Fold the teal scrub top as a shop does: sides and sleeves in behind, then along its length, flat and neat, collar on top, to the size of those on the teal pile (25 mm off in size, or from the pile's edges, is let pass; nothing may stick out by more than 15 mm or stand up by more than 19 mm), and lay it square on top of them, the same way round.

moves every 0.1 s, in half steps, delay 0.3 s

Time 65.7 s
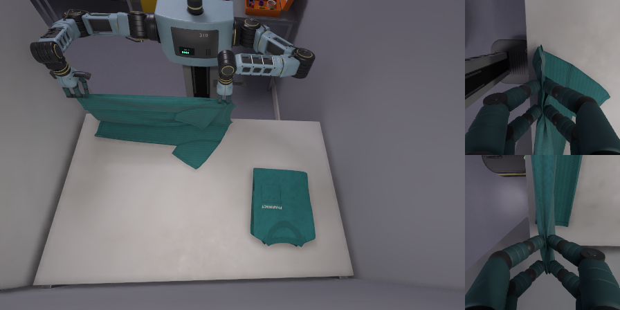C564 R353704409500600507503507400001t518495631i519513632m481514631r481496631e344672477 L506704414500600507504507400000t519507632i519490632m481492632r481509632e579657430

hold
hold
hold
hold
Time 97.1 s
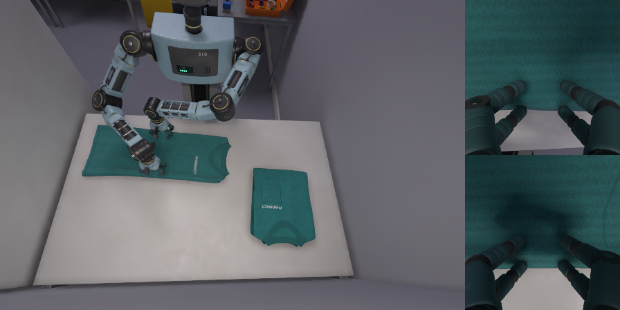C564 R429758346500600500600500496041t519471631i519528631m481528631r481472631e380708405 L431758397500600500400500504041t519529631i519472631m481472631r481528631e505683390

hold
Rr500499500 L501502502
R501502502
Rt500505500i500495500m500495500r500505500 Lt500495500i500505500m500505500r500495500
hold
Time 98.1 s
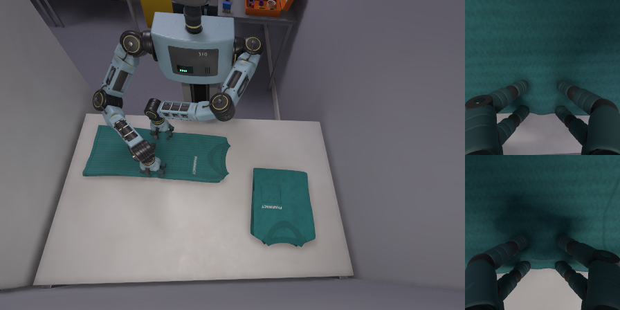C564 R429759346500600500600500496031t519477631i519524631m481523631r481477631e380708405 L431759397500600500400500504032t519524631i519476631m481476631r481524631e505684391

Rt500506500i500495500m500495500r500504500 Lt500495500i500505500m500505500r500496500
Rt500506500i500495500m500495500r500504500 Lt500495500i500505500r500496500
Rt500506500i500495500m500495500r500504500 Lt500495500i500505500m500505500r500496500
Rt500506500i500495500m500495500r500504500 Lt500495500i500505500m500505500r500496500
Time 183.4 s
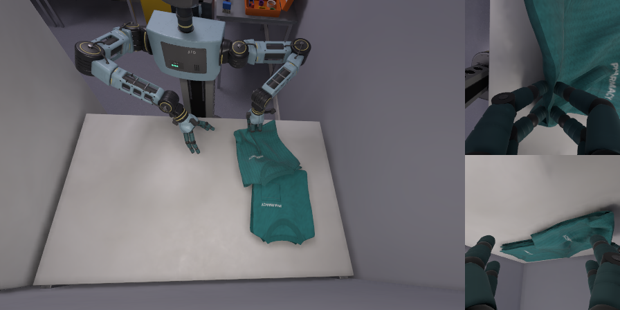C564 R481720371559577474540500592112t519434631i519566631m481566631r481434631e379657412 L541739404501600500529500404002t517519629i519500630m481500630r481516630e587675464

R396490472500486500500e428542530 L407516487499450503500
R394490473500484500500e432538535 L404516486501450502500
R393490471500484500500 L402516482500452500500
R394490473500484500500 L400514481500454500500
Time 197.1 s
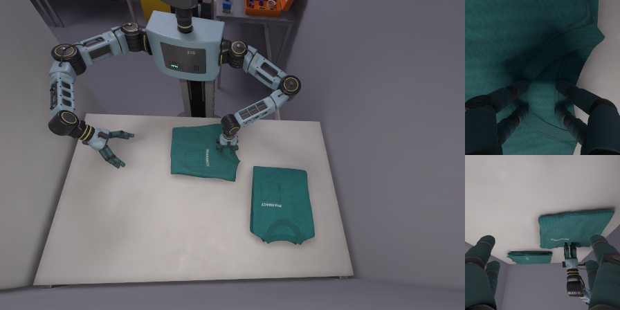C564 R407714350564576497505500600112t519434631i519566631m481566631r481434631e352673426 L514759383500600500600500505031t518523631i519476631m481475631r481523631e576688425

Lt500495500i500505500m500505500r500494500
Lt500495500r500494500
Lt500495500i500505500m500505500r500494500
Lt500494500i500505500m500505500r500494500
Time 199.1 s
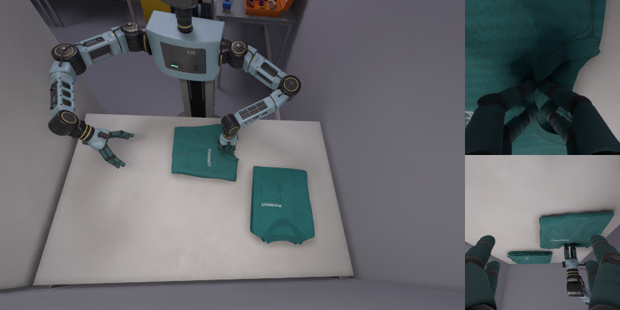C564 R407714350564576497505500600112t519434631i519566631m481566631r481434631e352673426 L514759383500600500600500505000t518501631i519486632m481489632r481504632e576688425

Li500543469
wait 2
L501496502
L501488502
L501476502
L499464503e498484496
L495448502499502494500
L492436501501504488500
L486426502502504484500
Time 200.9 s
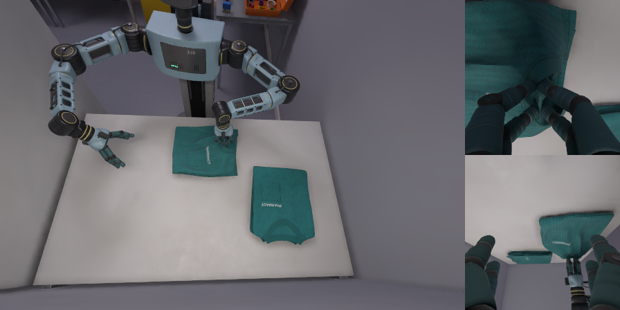C564 R407714350564576497505500600112t519434631i519566631m481566631r481434631e352673426 L510736383514599500599486500000t518501631i519486632m481489632r481504632e571681417

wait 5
L490484502500502496500
L481468502499504494500
L469450499500508489500
Re503500497 L460440498499508487500e454472455
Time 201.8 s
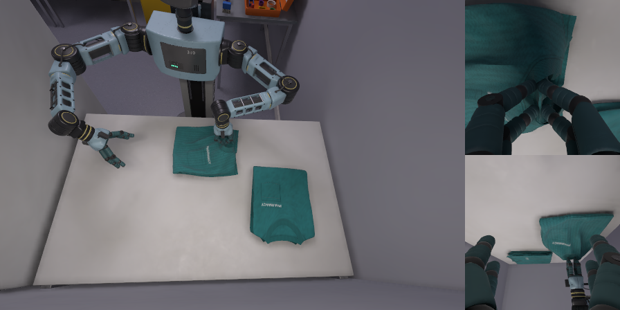C564 R407714350564577497505500600112t519434631i519566631m481566631r481434631e352673426 L510736383514599500599486500000t518501631i519486632m481489632r481504632e571681417

L453432499500510485500e443452451
L449430499500510485500e438434453
L447430500498512486500e434424460
L447434500499512487500e433420468
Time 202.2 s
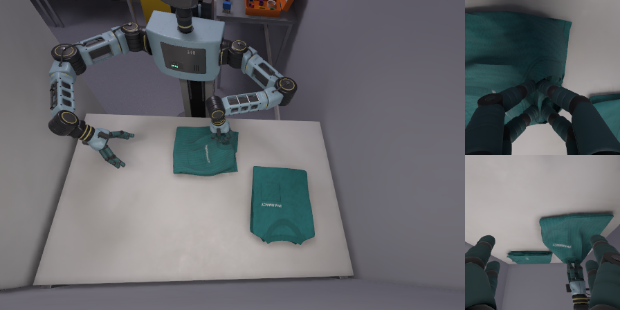C564 R407714350564577497505500600112t519434631i519566631m481566631r481434631e352673426 L505728383520598499598480496000t518501631i519486632m481489631r481504633e564677410

L452442500499512487500e439426477
L458452499498510490500e445434485
L473468499e462454493
hold
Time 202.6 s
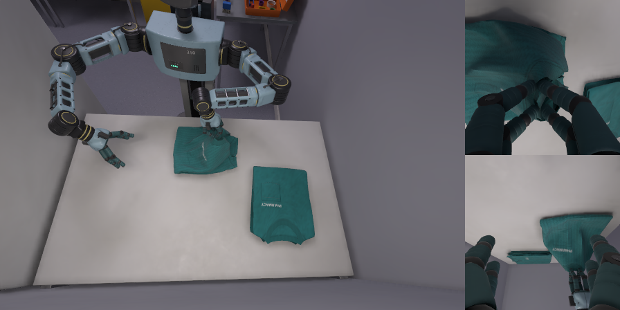C564 R407714350564577497505500600112t519434631i519566631m481566631r481434631e352673426 L497717382527596497596472490000t518501631i519486632m481489631r481504632e554664405

L496494502
hold
hold
hold
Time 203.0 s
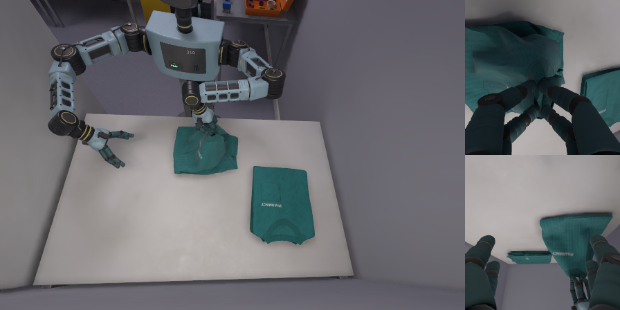C564 R407714350564576497505500600112t519434631i519566631m481566631r481434631e352673426 L492712382531595496594469487000t519501631i519486632m481489631r481504632e549659404

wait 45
R495496502503510501500t500507500i500493500m500493500r500507500 L492490501501502502500e491486500
R487492501506522499500t500512500i500488500m500488500r500512500 L483480501502502504500e486472502
R480488500511532500500t500512500 L474472501502504505500e480462505
R476486500513534499500t500511499i500489499m500490499r500510499 L469468503501504508500e477456508
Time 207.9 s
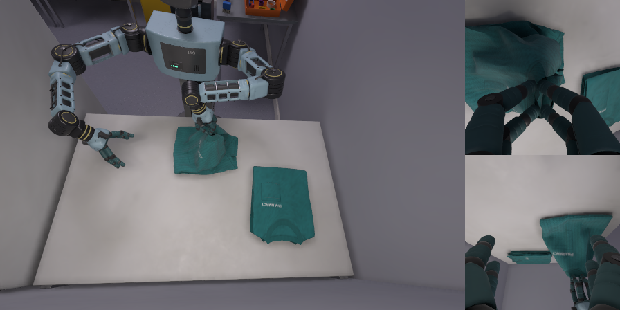C564 R407714350564576497505500600112t519434631i519566631m481566631r481434631e352673426 L492712382531595495594469487000t519501631i519486632m481489631r481504633e549658404

R472482497513536501500t500511500i500489500m500490500r500510500 L464466503501504508500e474454510
R472480497513536501500t500512500i500489500m500489500r500511500 L463466501502506510500e474456510
R470480496513536501500t500513500i500488500m500488500r500512500 L461464500502506510500e472466506
R468480497513536499500t500512500i500489500m500489500r500511500 L459464501502506510500
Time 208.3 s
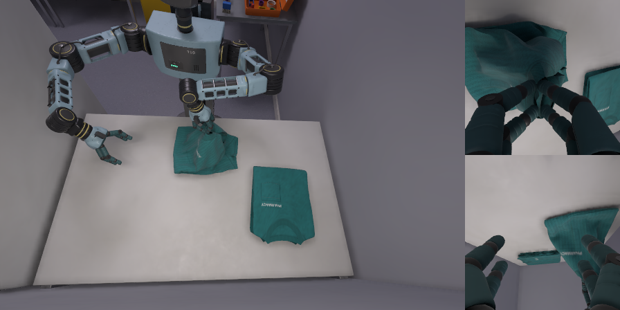C564 R404712349563577490522494597087t519449631i519553631m481553631r481447631e349672430 L488708381528596496595472485000t519501631i519486632m481489631r481504633e546651405

R463480497513536499500t500512500i500489500m500489500r500511500 L456464500502506510500
R462478497513536499500t500505500i500488500m500489500r500511500 L454464501503506512500
R462476497513536501500t500505500i500490500m500489500r500510500 L452466502503506512500
R461476496513536501500t500503500i500495500m500495500r500505500 L451468502503508512500
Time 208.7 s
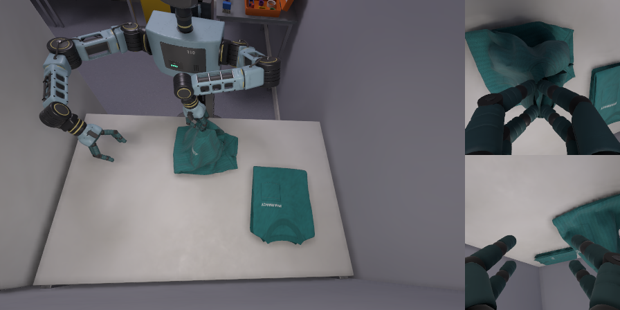C564 R398709348561578484541487590060t519464631i519540631m481540631r481460631e347670433 L481703381523597497596477482000t519501631i519486632m481489631r481504633e541647405

R461474496513536501500t500501500m500499500r500501500 L448472501503508512500
R461474496513536501500t500506499i500492498m500493498r500508498 L446476502503508512500
R460476494513536501500t500501500i500499500m500499500r500501500 L444480501502508514500
R460476494513536501500t500505499i500493499m500493499r500507499 L442484502503508516500
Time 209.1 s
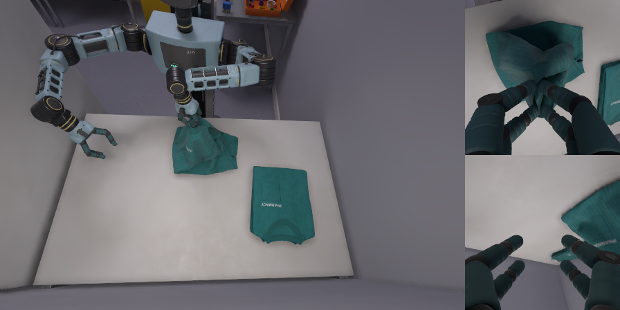C564 R392705347557579477559480579044t519470631i519530631m481531631r481469631e345668435 L473697381517599498596483478000t519501631i519486632m481489631r481504633e536645404

R460476494513536501500t500499500i500502500m500501500r500499500 L440488503500506520500
R461474496513536501500m500501500r500499500e502482504 L440492503499506522500
R461474496513536501500e502482505 L438494504498506525500
R463476497513536499500e503484501 L438496504497506528500
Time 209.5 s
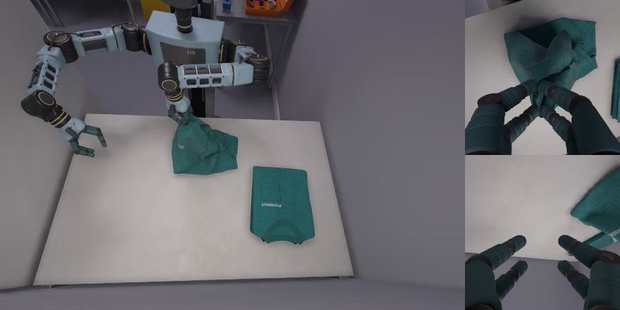C564 R385702346552581473573475563036t519474631i519526631m481527631r481473631e345667436 L463694381509600499596491473000t519501631i519486632m481489631r481504632e531645403

R465478496513536499500e504484500 L436496504498504529500
R467478495513536501500 L435496503498504529500
R467478495513538501500 L434496503498506529500
R470478496512538501500 L434498503496506530500
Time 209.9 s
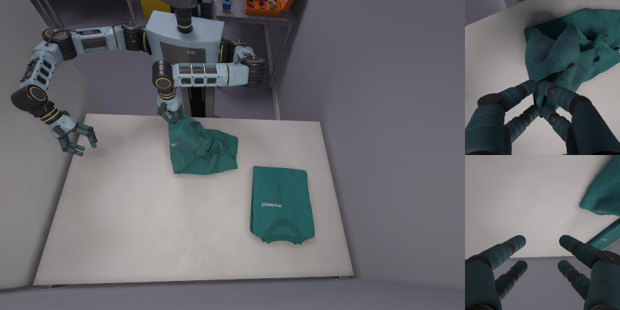C564 R378698345546583469584470545040t519472631i519528631m481528631r481472631e345664438 L452693381496600498595503470000t519501631i519486632m481489631r481504632e528647402

R472480497512536501500 L434498503496506530500
R475482498513536501500 L434500503496504530500
R477484497513536501500 L434504503497504528500
R481486497513536501500 L434510503498502525500
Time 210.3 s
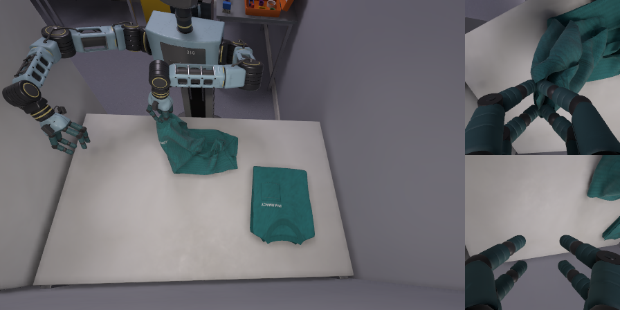C564 R372695343539586466591468524040t519472631i519529631m481528631r481472631e345661438 L440693381480598497593518467000t519501631i519486632m481489631r481504632e526649400

R488490499513536501500 L434520503497502523500
R496494500513536501500 L434528503497500523500
R501496502513536501500 L434538503497500523500
R503496503513536501500 L434546503497500523500
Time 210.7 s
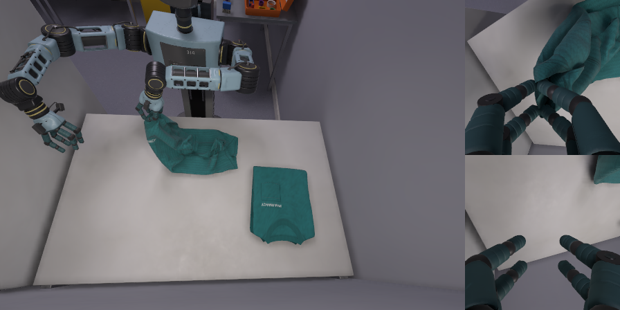C564 R368693342532588466594467503040t519472631i519529631m481528631r481472631e347660437 L429694381466594496589531465000t519501631i519486632m481489631r481504632e522652399

R503496503513536501500e512482492 L435552503496500521500
R503498503513536501500 L438554504496500521500
R503498503513536501500 L440556503496500521500
R503498503513536499500 L441556505496500521500
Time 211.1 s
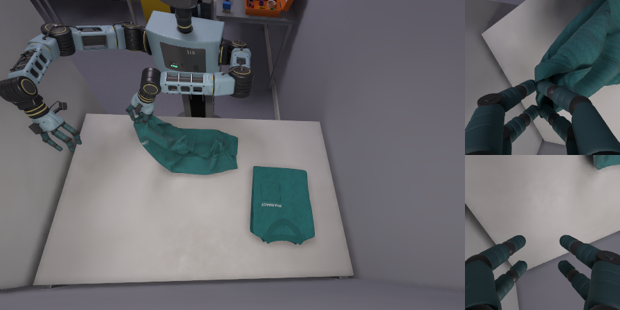C564 R367692342525591467593467481040t519472631i519529631m481528631r481472631e348658436 L417700381455589495584541465000t519501631i519486632m481489631r481504632e517656397

R505498502511536500500 L444554503498500521500
R504498500512536501500 L447552504497500519500
R503498503513536501500 L451552502497500517500
R503498503513536501500 L452554502497500517500
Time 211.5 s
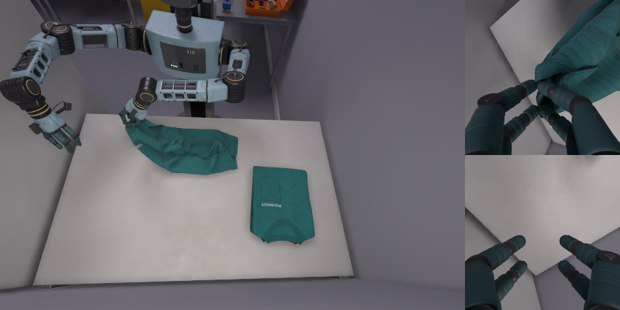C564 R367692342519593469587469460040t519472631i519529631m481528631r481472631e350655435 L407709381445583493579549464000t519501631i519486632m481489631r481504632e512662395

R503498503513536501500 L455554503498500516500
R503496501513536501500 L457554502498500514500
R503496501513536501500e527486481 L460554503498500514500
R503498501513536501500 L461554502498500514500
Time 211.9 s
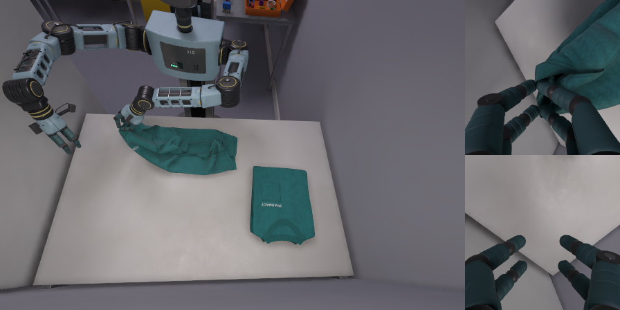C564 R367692342513595473577473442040t519472631i519529631m481528631r481472631e352654432 L398718381438578492574556463000t519501631i519486632m481489631r481504632e507668395

R503498503513536501500 L461552502498500514500
R505498502513536501500 L463550501498500514500
R503498501513538501500 L463548501497500512500
R503498501513536501500 L464546503499500512500
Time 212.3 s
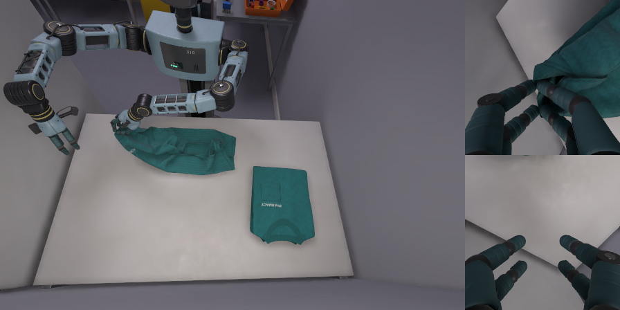C564 R367692342508597478563478425040t519472631i519529631m481528631r481472631e356652430 L391727381432573492570561463000t519501631i519486632m481489631r481504632e503674395

R503498501513536501500 L464544503498500510500
R503498503511536500500 L466540502498498510500
R503498503511536500500 L468538501498498510500
R503498503513536501500 L470536502
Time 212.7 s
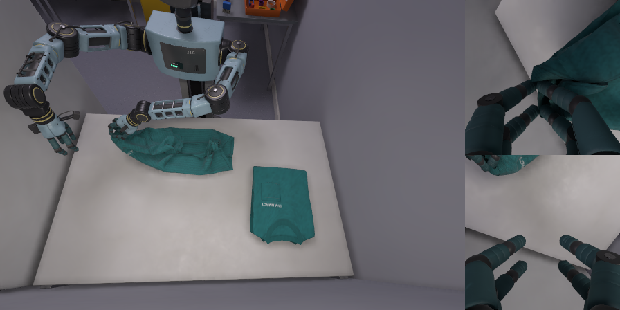C564 R367692342504599485546485413040t519472631i519529631m481528631r481472631e360651426 L384735381427568491566565462000t519500631i519486632m481489631r481504632e497681396

R503498503513536501500 L470534502499500507500
R504498500513536501500 L472530501499500507500
R504498500513536501500 L474528501499500507500
R503498501513534501500 L478524501
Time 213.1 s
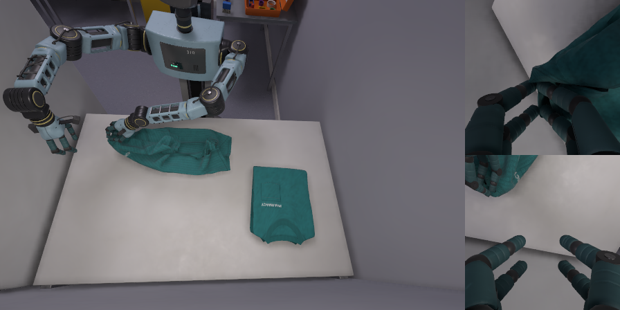C564 R367692342501600491527491404040t519472631i519529631m481528631r481472631e365651422 L378741381425565490563568462000t519500631i519486632m481489631r481504632e492686399

R503500503509526500500 L486516502500500504500
L493508503499500503500
hold
hold
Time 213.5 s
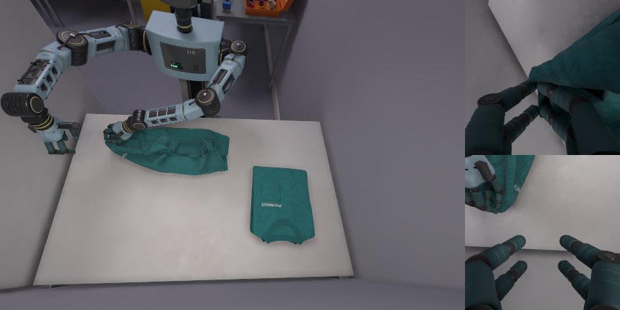C564 R367692342501600499508499400040t519472631i519529631m481528631r481472631e370653418 L374746380422562490561570462000t519500631i519486632m481489631r481504632e489691401

L503498503
hold
hold
hold
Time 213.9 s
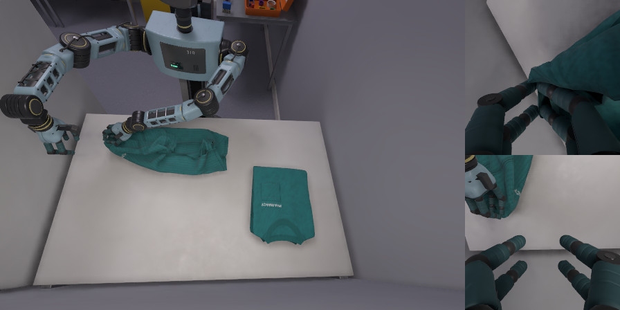C564 R367692342500600500503500400040t519472631i519529631m481528631r481472631e371653418 L373747380422562490560570462000t519500631i519486632m481489631r481504632e488692402

L501500502m500540470
L499502503t500483487i500534478m500531479r500469476
Lt500506497i500511493m500507494r500497493
Lt500525501i500489499m500486500r500521499
Lt500526501i500484500m500481500r500525499
Lt500525502i500480502m500479502r500527500
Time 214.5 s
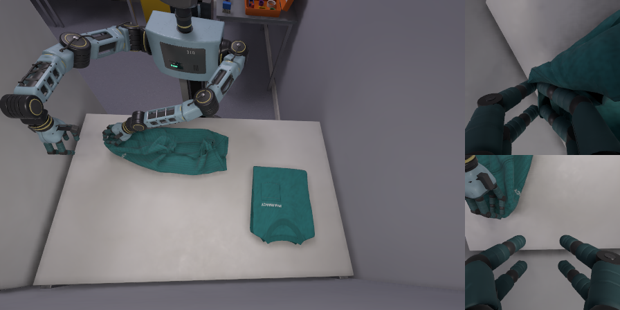C564 R367692342500600500504500400040t519472631i519529631m481528631r481472631e371653418 L373747380422562490560570462000t519502630i519487631m481489631r481504632e488692402

Lt500511500i500489501m500489501r500514500
Lt500503500i500496500r500504500
Lt500499500
Li500502500m500502500r500499500
